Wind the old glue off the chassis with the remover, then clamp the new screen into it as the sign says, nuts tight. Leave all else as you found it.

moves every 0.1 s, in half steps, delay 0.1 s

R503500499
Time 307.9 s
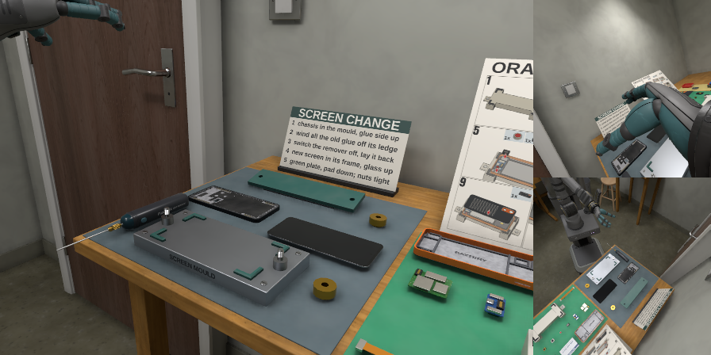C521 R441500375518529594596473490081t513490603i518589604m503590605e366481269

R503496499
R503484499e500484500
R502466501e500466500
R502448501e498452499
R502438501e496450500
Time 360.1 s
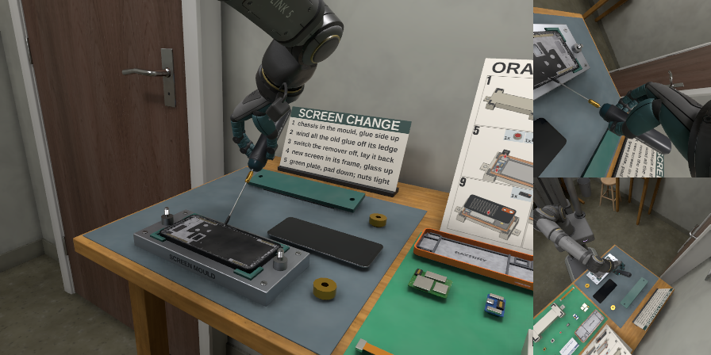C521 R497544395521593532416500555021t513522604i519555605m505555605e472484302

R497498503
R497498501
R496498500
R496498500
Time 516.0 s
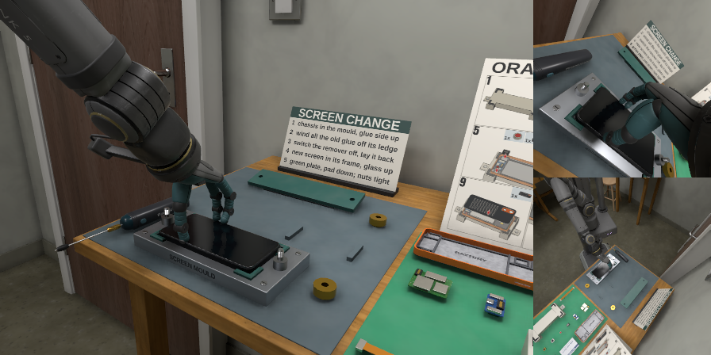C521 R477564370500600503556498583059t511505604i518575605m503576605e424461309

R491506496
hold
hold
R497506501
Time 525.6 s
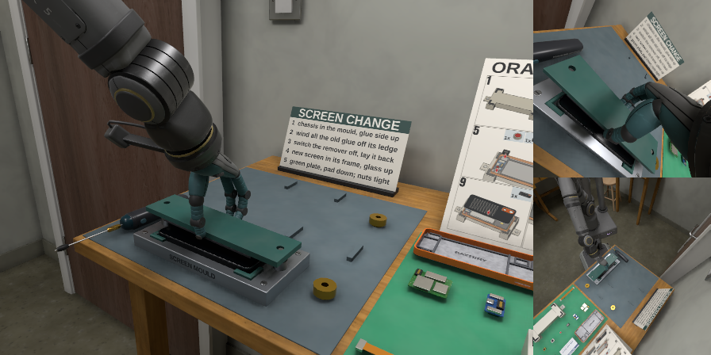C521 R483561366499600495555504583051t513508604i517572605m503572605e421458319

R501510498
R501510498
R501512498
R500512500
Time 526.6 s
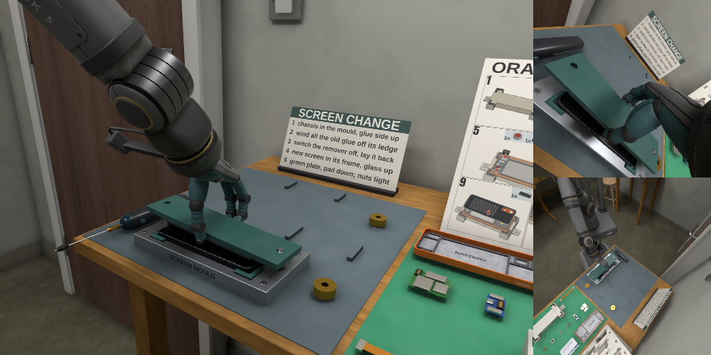C521 R483562366499600496555504583051t513508604i517571605m503572605e423459319

R502502501
hold
R499498502500502500500
R499498502
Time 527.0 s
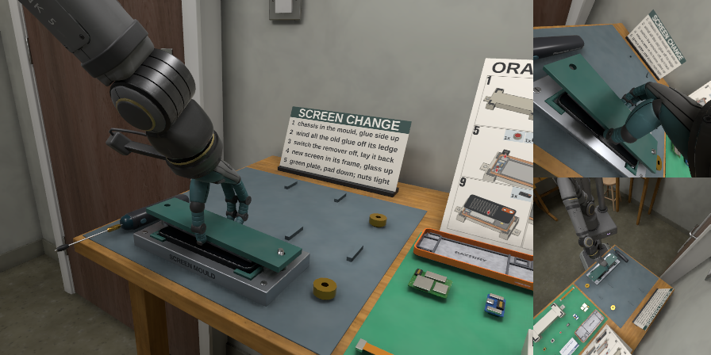C521 R484562366499600495555504583051t513508604i517571605m503572605e423459319

R497498501
R498498499
R499498497500498500500
R499498497
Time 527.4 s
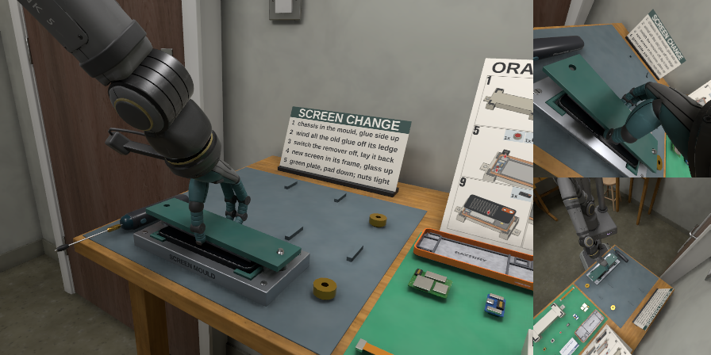C521 R483562366499600495556504583051t513508604i517571605m503572605e423459319

R502498496
R503498497500502500500
R504498500500504500500
hold
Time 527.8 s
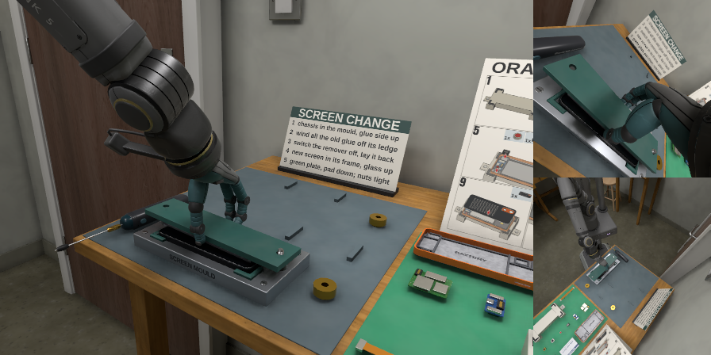C521 R483562366499600495555504583051t513508604i517571605m503572605e423459318

R503498503500500500500
R501498503500496500500t500520497
hold
R499498502500500500500
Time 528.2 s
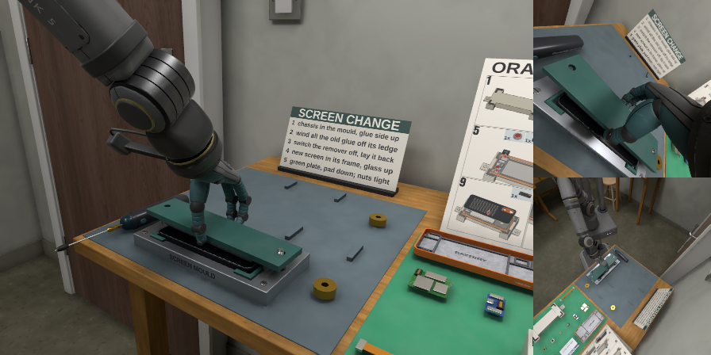C521 R484562366499600495555504583051t513508604i517571605m503572605e423459319

R498498499
hold
R501502498
hold
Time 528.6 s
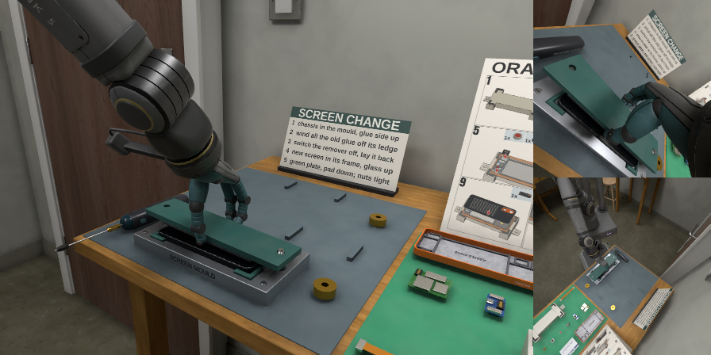C521 R483562366499600495555504583051t512508604i517571605m503572605e423459319

hold
R500500500
hold
hold
R501500498
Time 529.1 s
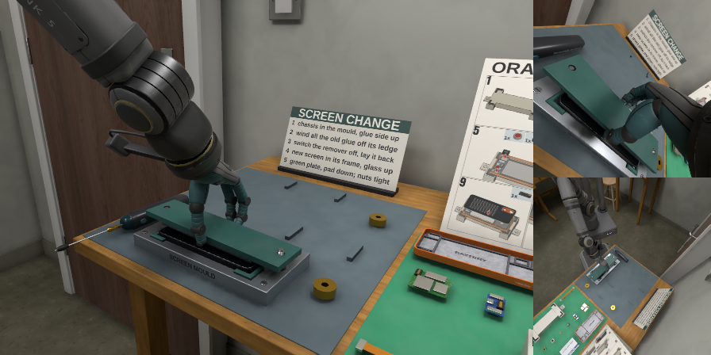C521 R483563366499600496555504583051t512508604i517571605m503572605e423459318

R503502497
hold
R504502500498498499500
R503502503
R500502504497502501500
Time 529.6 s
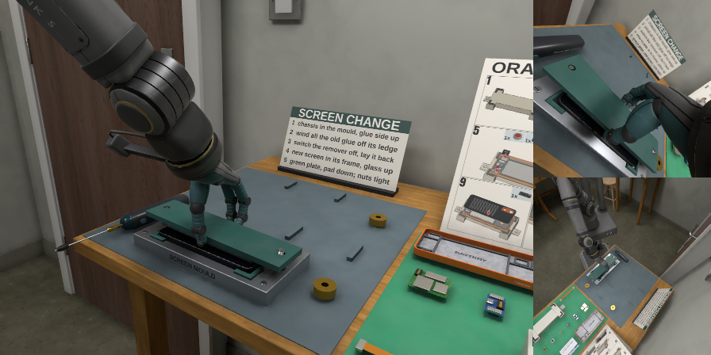C521 R484563366500600496555504584051t513508604i518571605m504571605e423460318

R497502503499506502500
R496502500
R494502498500500500500
R495502496500494500500
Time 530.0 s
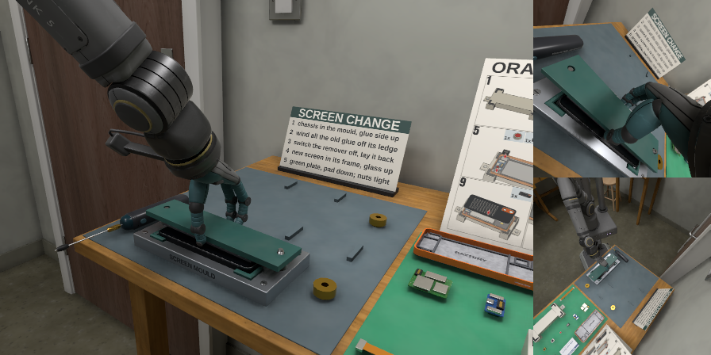C521 R483563366499600496557504582051t512508604i517571605m503571605e423459319

R498502495
R501502494499498502500t502521497
R504502495497504501500
R506502496497506501500
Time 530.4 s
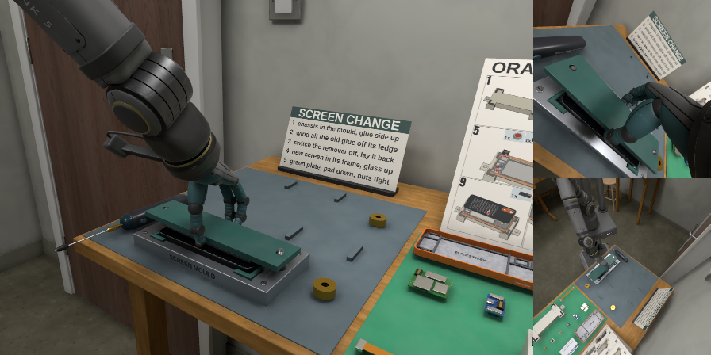C521 R483563366499600496555504584051t513508604i517571605m503572605e423459318

R507502499
R506502502499498502500
R503502503500494500500
R500502504
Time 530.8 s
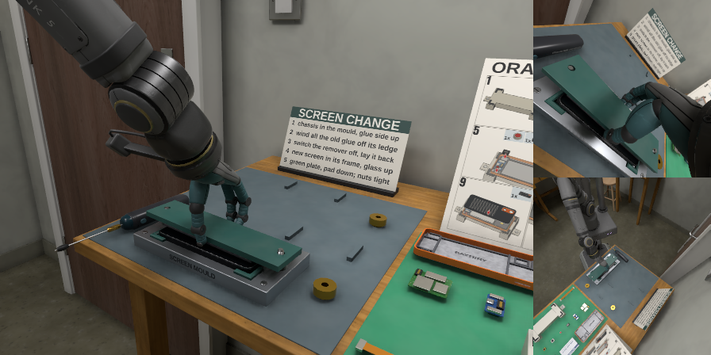C521 R484563366499600496556504583051t513508604i518571605m504572605e423459318

R499502502498500499500
R498502499
R498502499497502501500
R499502497499502502500
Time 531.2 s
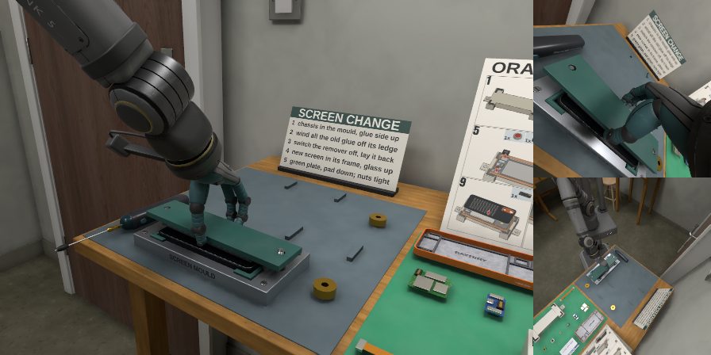C521 R483563366500600495555504583051t513508604i517571605m503571605e423460318

hold
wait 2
R501502498
R503502497
R505502498497498501500
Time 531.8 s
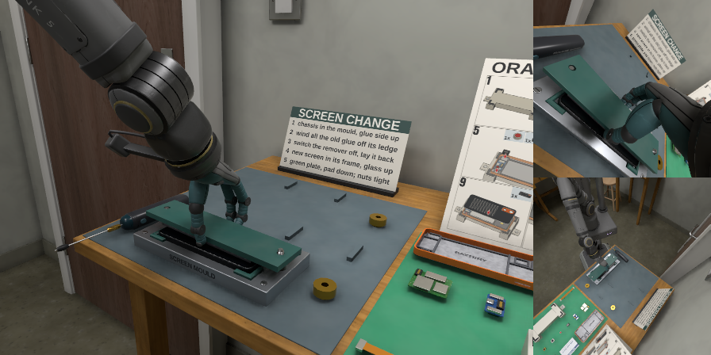C521 R483563366499600496556504583051t513508604i517571605m503572605e423459318

R506502502497496501500
R503502503
R500502504500504500500
R496502505500508500500
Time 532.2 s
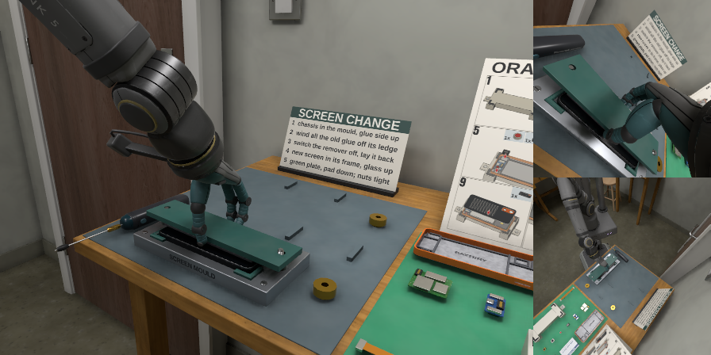C521 R484563366499600495554505584051t513508604i517571605m504571605e424460318

R493502501
R492502499497500501500
R494502493497492501500
R497502492
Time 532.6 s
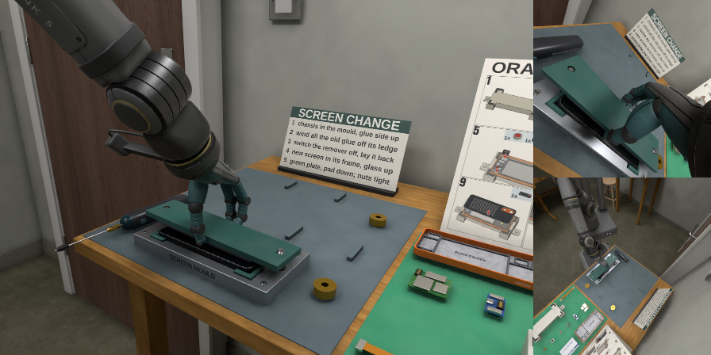C521 R483563366499600496557504582051t512508604i517571605m503571605e423459319

R501502492500498500500
R505502493500504500500
R508502497500508500500
R509502499
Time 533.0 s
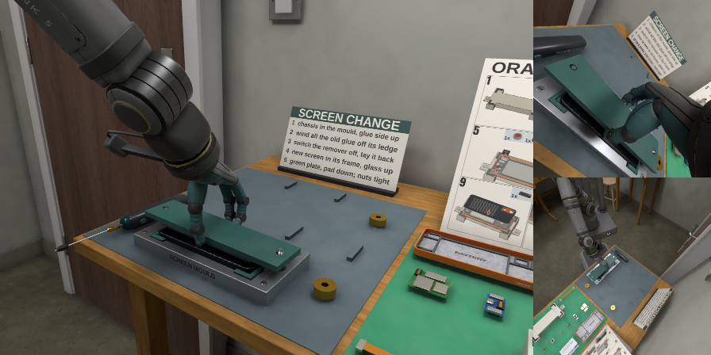C521 R483563366500600496555504584051t513509604i517572605m503572605e423459318

R507502503497498501500
R504502506497494501500
R499502506
hold
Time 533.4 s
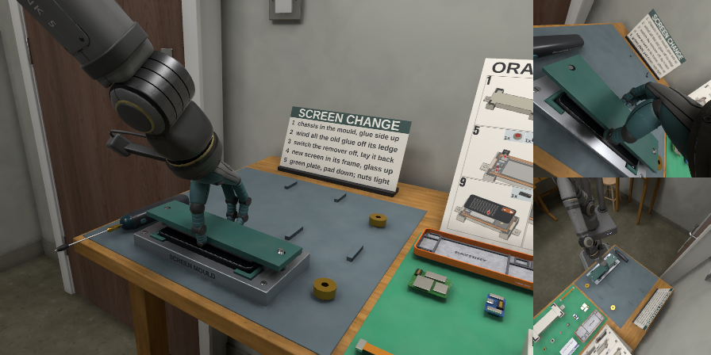C521 R484563366499600495555504583051t513508604i518571605m504571605e424460318

R498502499500502500500
R499502497
hold
R499502497
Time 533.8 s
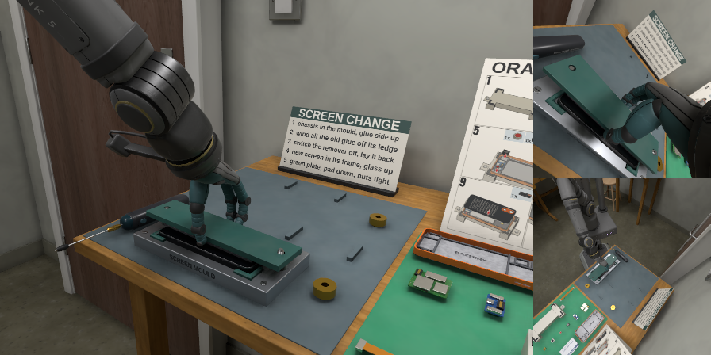C521 R483563366500600496555504583051t513508604i517571605m503571605e423460318

hold
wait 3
R499502497499500497500
R499502497500500496500
R499504497502500494500
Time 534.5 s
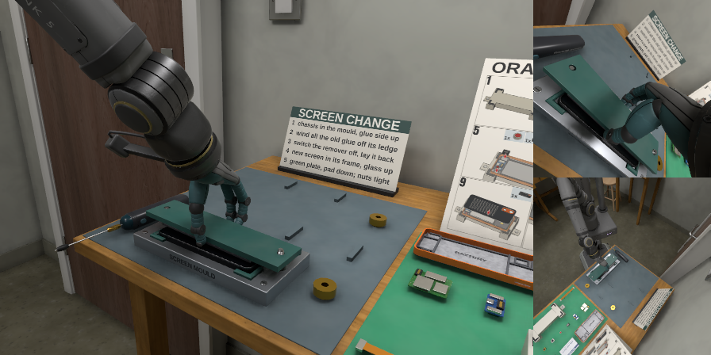C521 R483563366500600496555503583051t513508604i517571605m503571605e423460318

hold
R500506500
R500506500
hold
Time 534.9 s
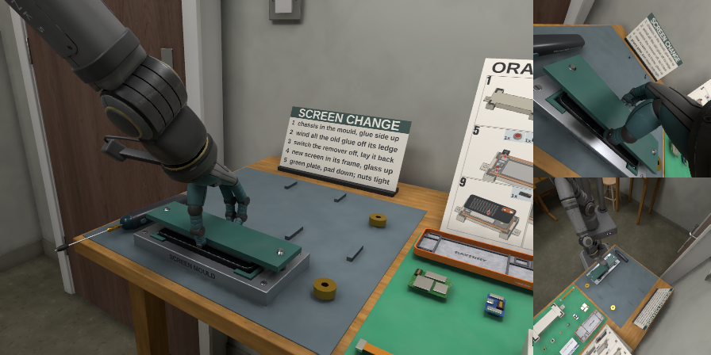C521 R483563366503600497555501583051t513508604i517571605m503571605e424460315

hold
R500504500
Rt500516499i500491500m500494499
R500502500t500505500i500497500m500498500
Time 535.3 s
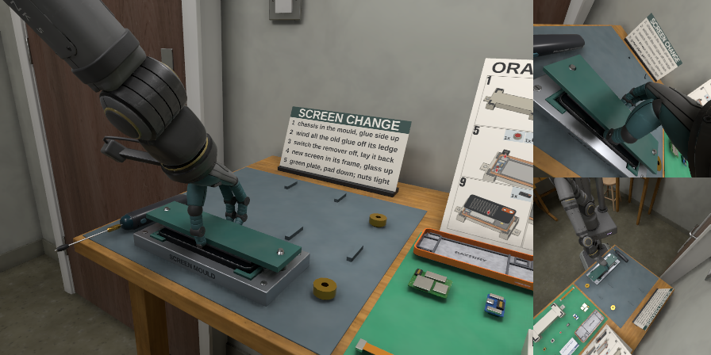C521 R483563366503600498555500583051t513508604i517571605m503571605e424460315

R500502500498498499500t500499500i500501500m500501500
Rt500499500i500502500m500502500
Rt500499500i500502500m500502500
Rt500498500i500503500m500503500
Rt500494500i500507500m500506500
Rt500492500i501512500m500511500
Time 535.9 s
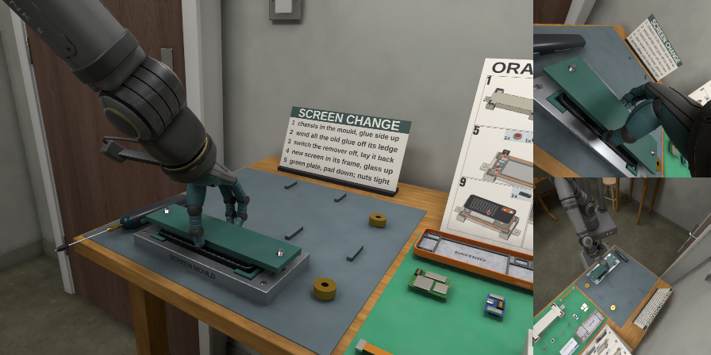C521 R483563366504600497554500584056t513505604i517572605m503573605e424460315

Rt500494500i501512500m500511500
Ri501503500m500508500
Ri500498500m500499500
R500492500i500496500
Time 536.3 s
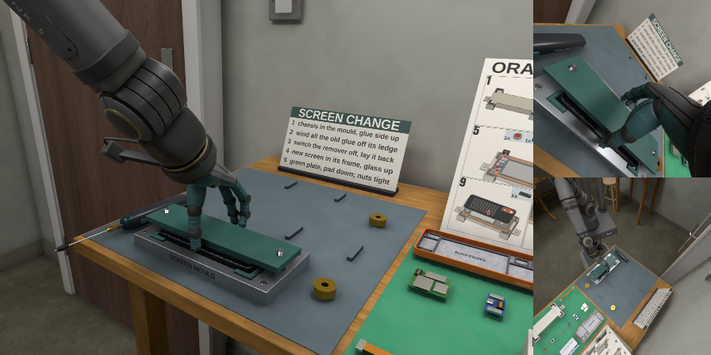C521 R483563366503600497555501584074t513498604i518585605m503584605e424460315

R500482500
R500470500
R500464500m500499500
R503462499
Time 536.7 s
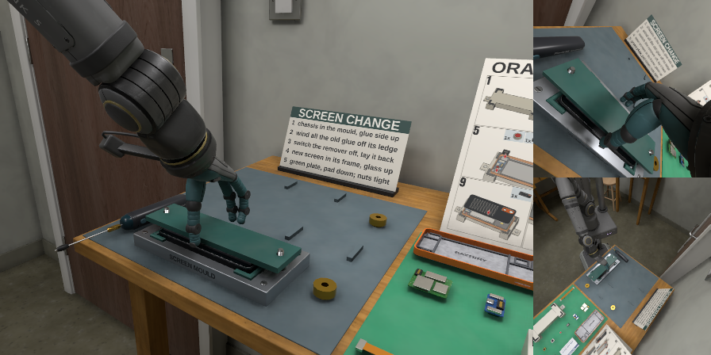C521 R483561366503600497554501584071t513497604i518580605m503581605e421459317

R503466499
R502478501
R500490500
hold
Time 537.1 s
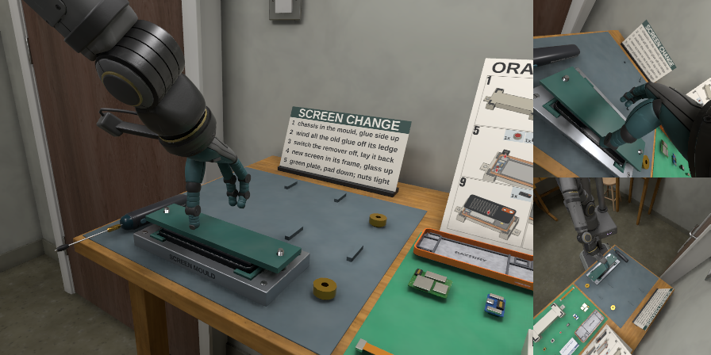C521 R483555366503600497555501584071t513497604i518580605m503581605e416457320

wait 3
Ri500501500
Rt500497500i501504500m501503500
Rt500494500i502506500m501506500
Rt500493499i502506499m502508500
Rt500495499i501505499
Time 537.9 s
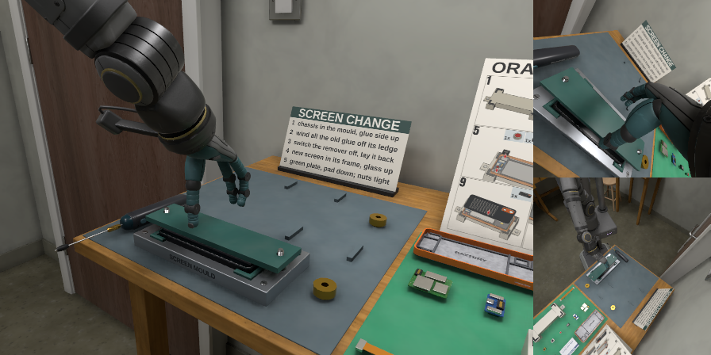C521 R483555366503600497555501584077t512495604i519585605m504583606e416457320

Rm501504500
hold
hold
R519496486505494489500t500502501i500497501m500497500
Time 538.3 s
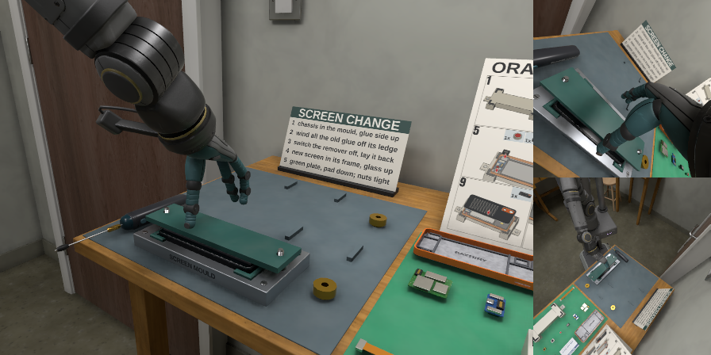C521 R483555366503600497555501584081t512490603i520589604m505589606e416457320

R537492475508486477500t500507501i500492501m500492500
R554488460511480465500t500512501i500488501m500488500
R560486456512478462500t500512501i500488500m500489500e523514447
R572490448510476461500i500490500m500489500
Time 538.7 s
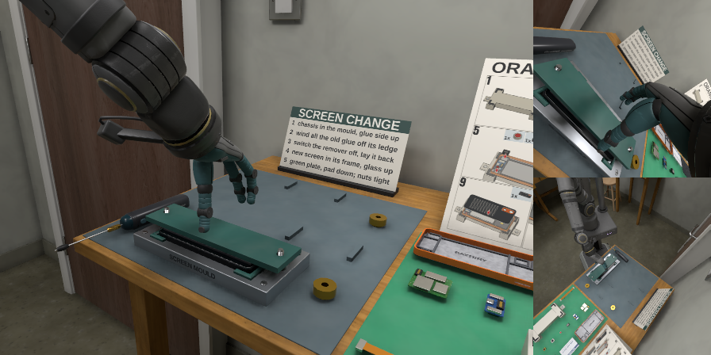C521 R488554363514599501549492587075t512494604i520581606m505583606e417457316

R583496444506472466500t500506500i500489500m500488500
R593506442499470478500t500503498i500496500m500494500
R594518443491470490500t500506499i500496500m500495500
R586526448486474498500t500501500i501500500m500499500
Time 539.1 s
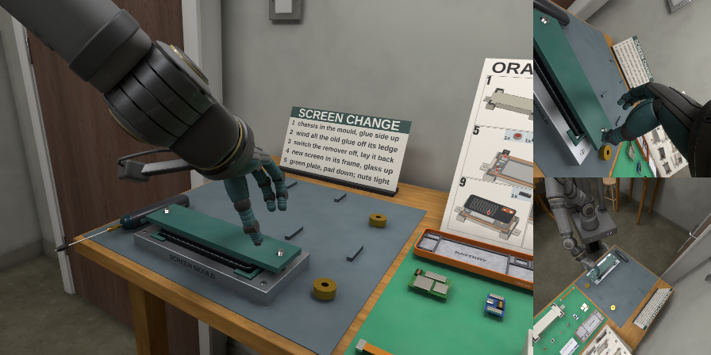C521 R502552353533594509531480593052t512505605i520569606m505570606e424462305

R571526457484478502500t500502500i500495500m500495499
R543516471i500498500m500498500
Rt500502500
Rt500503500
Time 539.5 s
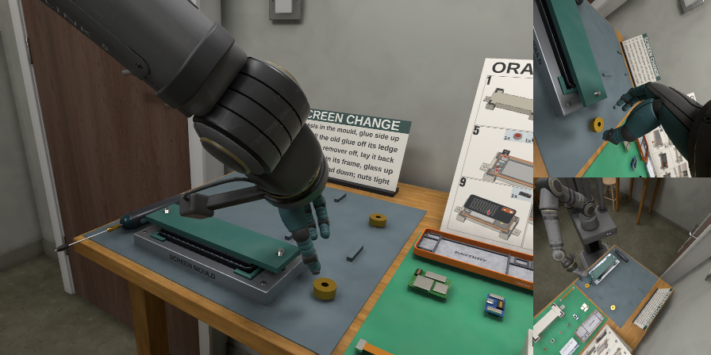C521 R515557345532595506518488598046t513508605i520566606m505566605e435470304

R501500503t500503500
R501500503i500498499m500498499
R502502501499500502500t500501500i500500499m500500499
R506510502496500514500t500501500
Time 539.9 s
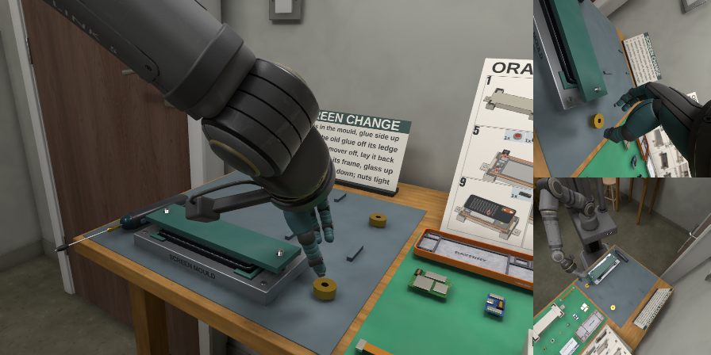C521 R515557345532595506518488598043t513511605i520566605m505566605e436470304

R510520502495500526500i500501500m500501500
R514530504494500534500
R514532504493500536500
R514536504491500535500
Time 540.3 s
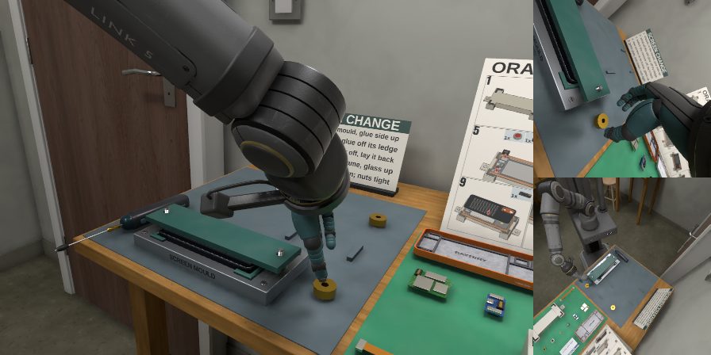C521 R516560345520598504519492598043t513511605i520566605m505567605e440473307

R512538503493500532500
R508540501495500522500
R504536502
R502522501
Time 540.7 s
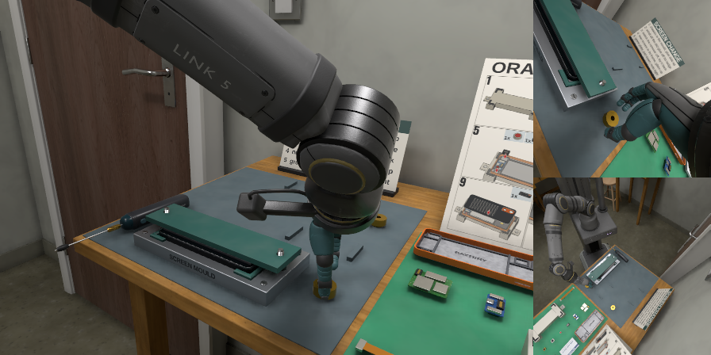C521 R518567345501600500519499598043t513511605i520566605m505567605e448480311

hold
R500502500
R500500500
Rt500505499i500496500m500496500
hold
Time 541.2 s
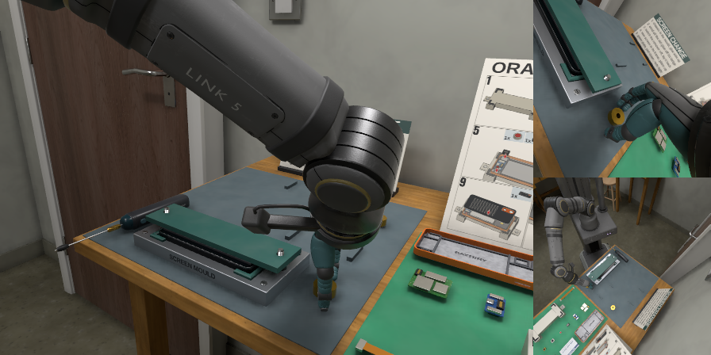C521 R518570345500600500519500598043t513511605i520566605m505567605e450482311

Rt500505500i500496501m500496501
Rt500504500i500496500m500496500
Rt500504500i500496500m500495500
Rt500504500i500494500m500495500
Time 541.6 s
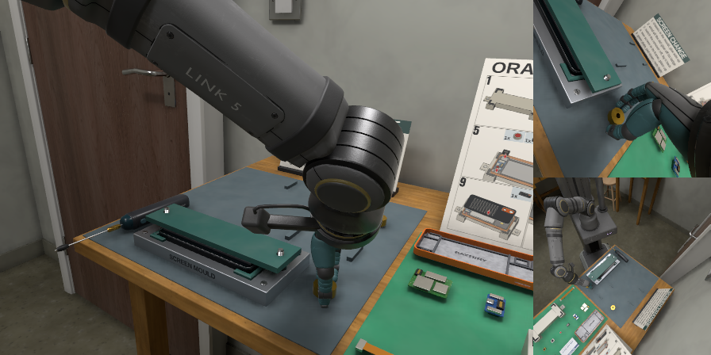C521 R518570345500600500519500598034t513516604i520563605m505563605e450482311

Rt500504500m500495500
Rt500504500i500495500m500495500
Rt500504500i500495500m500495500
Rt500499500i500499500m500497500
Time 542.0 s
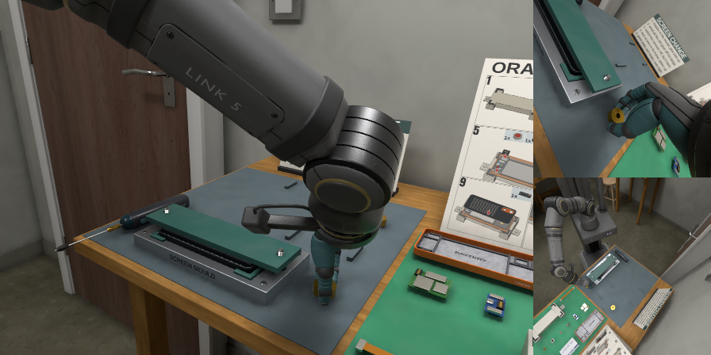C521 R518569345500600500519500598024t513520604i520557606m505556605e450482311

Rt500504499i500498499m500499499
Rt501509498i499497499m500498499
Rt501513497i499495498m500497498
Rm500496498
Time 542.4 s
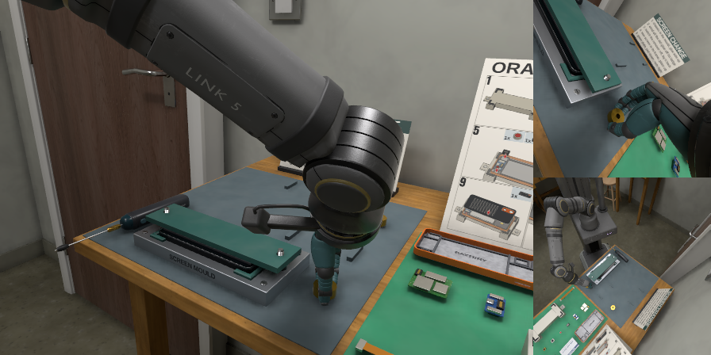C521 R518570345500600500519500598022t513521604i520556605m505555605e450482311

Ri500494498m500495498
hold
hold
Ri499494499
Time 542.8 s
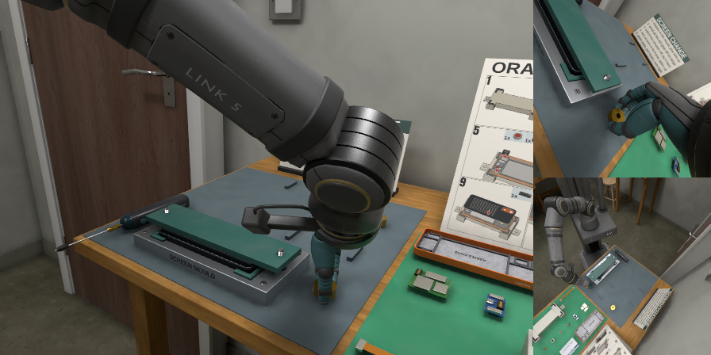C521 R518570345500600500519500598021t513522604i521555605m505555605e450482311

hold
hold
R500494500
R500484500
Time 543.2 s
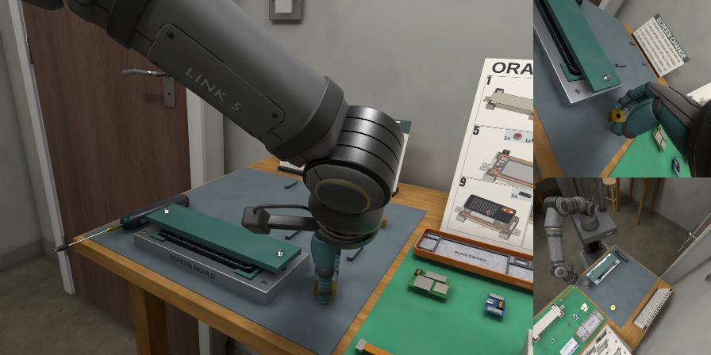C521 R518570345500600500519500598021t513522604i520555605m505555605e450482311

R500462500
R499442502500498500500
R489428506500490500500
R477428514500480500500
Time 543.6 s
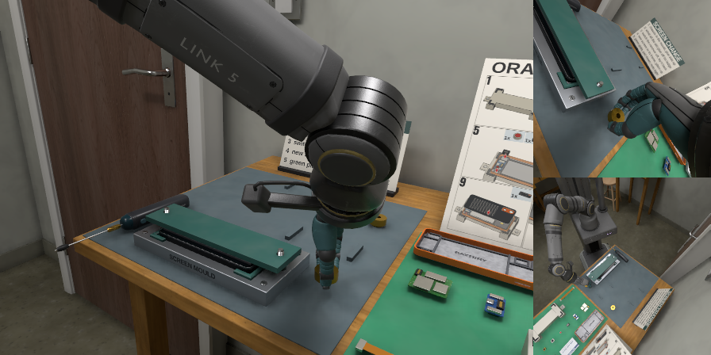C521 R518563345500600500519500598021t513522604i520555605m505555605e448480311

R462448518500468500500
R453472523500460500500
R448492525499456502500
R448500525499456502500
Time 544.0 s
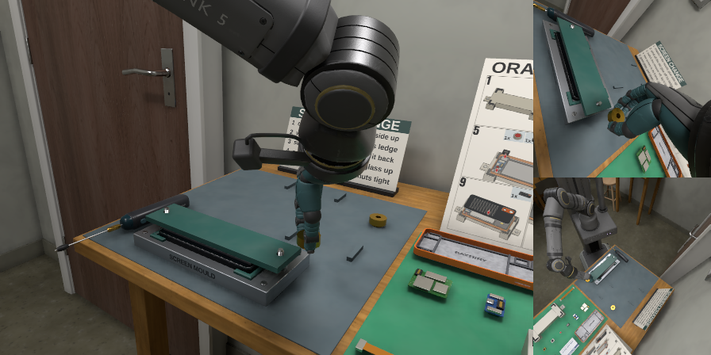C521 R511554348500600500500500600021t513522604i520555605m505555605e444475312

R461510520499466502500
R476520511500480500500
R489518504500490500500
R497510501
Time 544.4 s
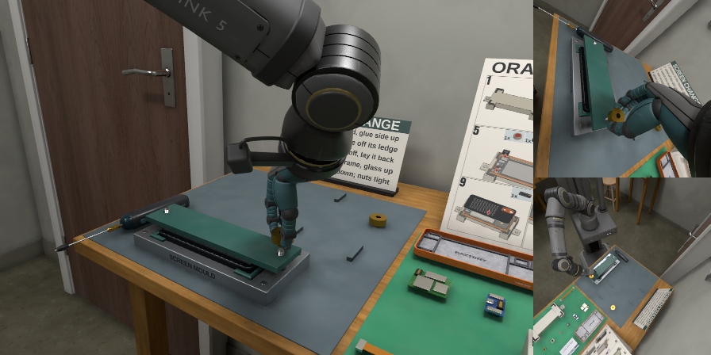C521 R505557352500600500481500598021t513522604i520555605m505555605e444475313

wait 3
R500500500
R500502500
R500504500
R500506500
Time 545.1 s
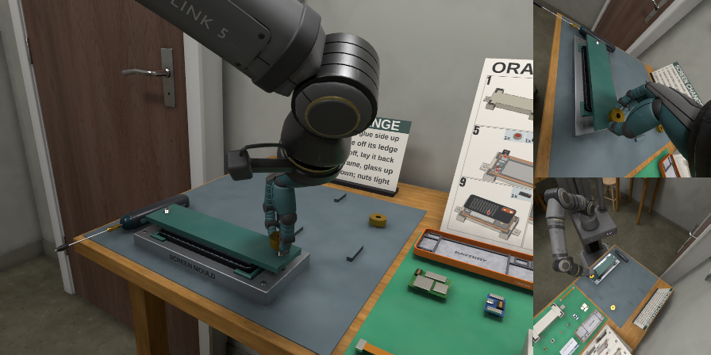C521 R505557352500600500480500598021t513522604i520555605m505555605e445475313

R500506500
hold
R500504500
hold
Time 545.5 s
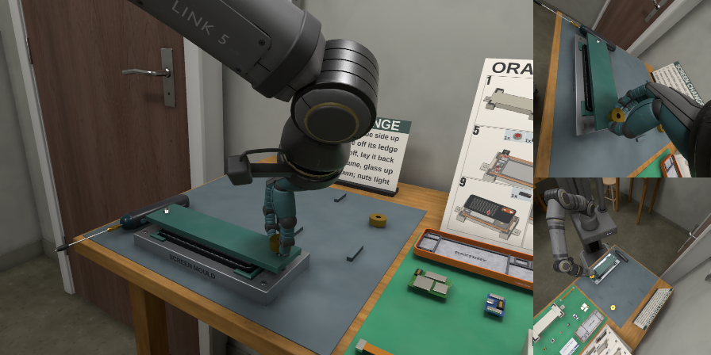C521 R505559352500600500480500598021t513522604i520555605m505555605e445476313

R500504500
R500504500500504500500
R501504498500516500500
R501502498500532500500
R501504498500542500500
R503504499500546500500
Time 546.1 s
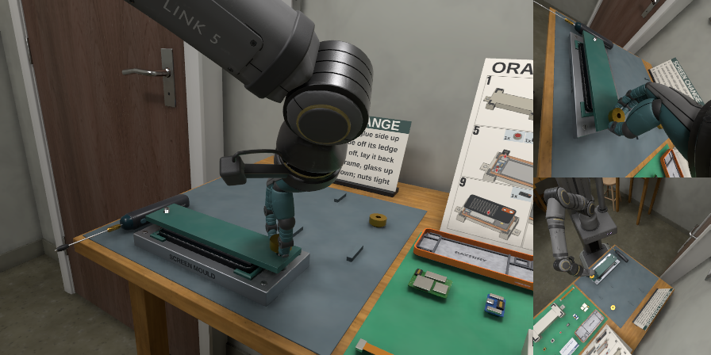C521 R505559352500600500488500599021t513522604i520555605m505555605e444474313

R503504499500546500500
R501502498500544500500
R501502498500532500500
hold
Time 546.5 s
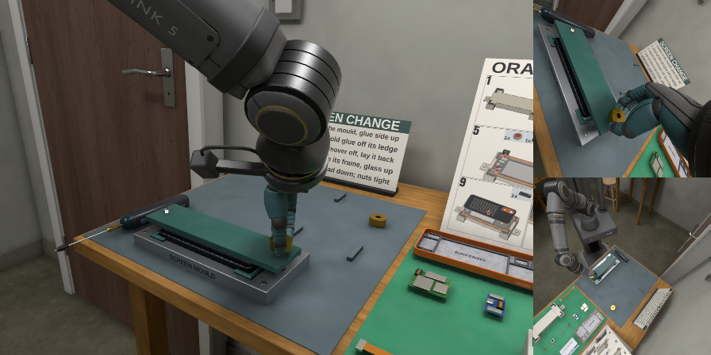C521 R505559352500600500515500599021t513522604i520555605m505555605e439470313

R503498499
R502492501t503511498
hold
hold
